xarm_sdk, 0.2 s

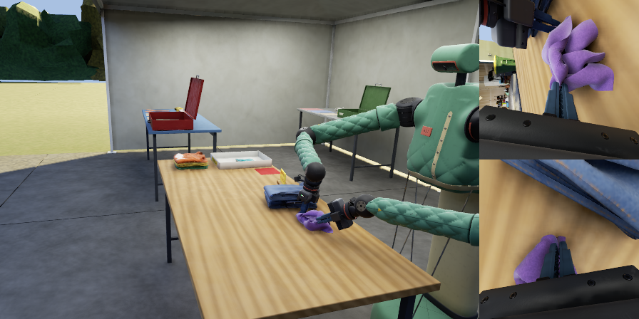R 720 -107 15, 11 -18 -98, -84 -54 0, 4. L 729 54 53, 47 -71 -53, -30 44 -85, 3. Base. Camera 1444 1206 644, -29 -92 -25, -96 29 3
right.set_servo_cartesian([720.1, -107.0, 15.1, 179.8, -12.0, -57.3])
right.set_gripper_position(32)
left.set_servo_cartesian([728.8, 54.4, 52.7, -122.0, -0.2, -146.4])
left.set_gripper_position(21)
base.move(0.0, 0.0, 0.0)

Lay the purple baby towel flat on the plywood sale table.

right.set_servo_cartesian([722.1, -105.6, 10.7, 180.0, -12.0, -57.3])
right.set_gripper_position(49)
left.set_servo_cartesian([729.2, 54.7, 52.3, -122.1, 0.1, -146.4])
left.set_gripper_position(0)
